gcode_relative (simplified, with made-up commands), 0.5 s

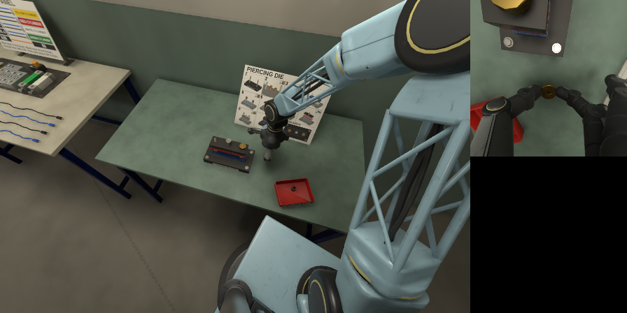R 474 358 76, 0 0 -100, 95 32 0, 23, tips 0 -24 175, 30 104 172, 0 22 178, -30 104 172. Camera -2 239 821, 43 27 -86, 53 -85 0

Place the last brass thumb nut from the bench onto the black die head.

G91 G1 X-30.1 Y66.7 Z86.4 A-0.1 B0.0 C16.9 S8.3
M100 (index) 0.0 -6.8 2.0
M100 (ring) 0.0 -5.8 2.0
